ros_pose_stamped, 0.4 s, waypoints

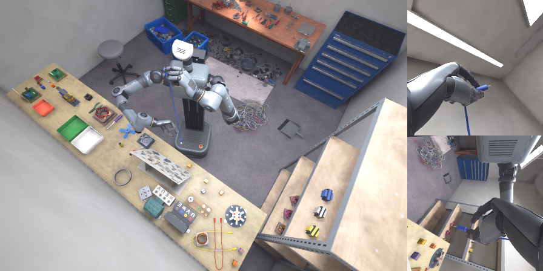R 466 -19 386, 48 65 -58, -79 61 3, 5, tips 23 32 124, 25 68 124, 6 40 65, -13 37 60. L 445 11 910, -14 -98 -15, 6 15 -99, 0, tips 26 -40 123, 25 -64 125, 6 -40 65, -13 -37 59. Base. Camera 981 244 1517, -43 -5 -90, -17 99 2
right_pose: {position: {x: 0.4657, y: -0.0187, z: 0.3858}, orientation: {x: -0.384, y: 0.802, z: 0.215, w: 0.403}}
right_gripper: {position: 0.0051}
right_thumb: {thumb_x: 0.0232, thumb_y: 0.0325, thumb_z: 0.1238}
right_index: {index_x: 0.0254, index_y: 0.0677, index_z: 0.1244}
right_middle: {middle_x: 0.0056, middle_y: 0.0403, middle_z: 0.0647}
right_ring: {ring_x: -0.0130, ring_y: 0.0375, ring_z: 0.0595}
left_pose: {position: {x: 0.4445, y: 0.0105, z: 0.9101}, orientation: {x: -0.069, y: -0.756, z: 0.650, w: 0.032}}
left_gripper: {position: 0.0000}
left_thumb: {thumb_x: 0.0256, thumb_y: -0.0404, thumb_z: 0.1233}
left_index: {index_x: 0.0250, index_y: -0.0638, index_z: 0.1251}
left_middle: {middle_x: 0.0056, middle_y: -0.0399, middle_z: 0.0650}
left_ring: {ring_x: -0.0130, ring_y: -0.0374, ring_z: 0.0592}
base: {forward: 0.0000, left: 0.0000, turn_left: 0.000}

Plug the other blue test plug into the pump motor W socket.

right_pose: {position: {x: 0.4727, y: 0.0133, z: 0.3565}, orientation: {x: -0.374, y: 0.804, z: 0.222, w: 0.407}}
right_gripper: {position: 0.0052}
right_thumb: {thumb_x: 0.0229, thumb_y: 0.0327, thumb_z: 0.1235}
right_index: {index_x: 0.0250, index_y: 0.0671, index_z: 0.1239}
right_middle: {middle_x: 0.0056, middle_y: 0.0409, middle_z: 0.0655}
right_ring: {ring_x: -0.0131, ring_y: 0.0375, ring_z: 0.0594}
left_pose: {position: {x: 0.4443, y: 0.0105, z: 0.9102}, orientation: {x: -0.069, y: -0.756, z: 0.650, w: 0.032}}
left_thumb: {thumb_x: 0.0273, thumb_y: -0.0606, thumb_z: 0.1147}
left_index: {index_x: 0.0239, index_y: -0.0466, index_z: 0.1189}
left_middle: {middle_x: 0.0056, middle_y: -0.0394, middle_z: 0.0652}
left_ring: {ring_x: -0.0126, ring_y: -0.0369, ring_z: 0.0596}
